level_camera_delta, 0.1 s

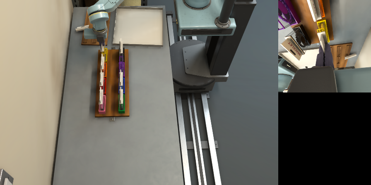R -178 1157 1008, 0 100 0, -100 0 -3, 2. Base. Camera 1281, 0 85 53, 100 0 0

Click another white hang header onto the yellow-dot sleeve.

R502510500500500500498 B500500500
